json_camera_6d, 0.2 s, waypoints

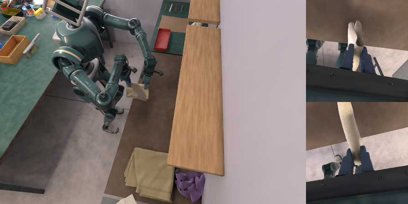R -168 -126 1198, 17 68 71, -17 73 -66, 15. L -51 -109 1187, -16 64 75, -18 73 -66, 14. Base. Camera 1929, 0 -53 -85
{"right": {"position": [-0.168, -0.126, 1.198], "rotation": [0.969, 0.011, -0.246, -0.175, 0.733, -0.658], "gripper": 0.015}, "left": {"position": [-0.051, -0.109, 1.187], "rotation": [0.971, 0.241, 0.009, -0.175, 0.732, -0.658], "gripper": 0.014}, "base": [0.000, 0.000, 0.000]}

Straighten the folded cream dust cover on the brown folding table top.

{"right": {"position": [-0.169, -0.123, 1.209], "rotation": [0.969, 0.003, -0.247, -0.171, 0.731, -0.660], "gripper": 0.011}, "left": {"position": [-0.052, -0.106, 1.198], "rotation": [0.972, 0.234, 0.012, -0.168, 0.733, -0.659], "gripper": 0.011}, "base": [0.000, -0.001, 0.000]}
